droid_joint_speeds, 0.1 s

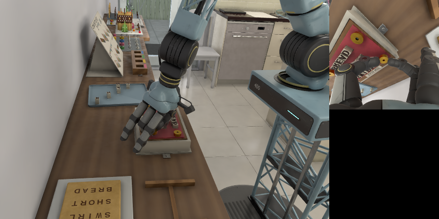R joints 4 25 13 133 -47 18 14, 572 26 76, 18 -11 -98, 79 61 8, 18, tips 0 -23 158, 30 105 172, 0 19 160, -30 98 176. Torso joints 531. Base. Camera 728 715 545, -23 -84 -48, -97 23 7

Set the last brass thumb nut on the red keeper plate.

[-0.05, 0.04, -0.06, 0.00, -0.05, -0.04, 0.06, 0.98, 0.000, 0.000, 0.000, 0.000, 0.000, 0.000, 0.000, 0.000, 0.000, 0.000, 0.000, 0.000, 0.000, 0.000, 0.000, 0.00]
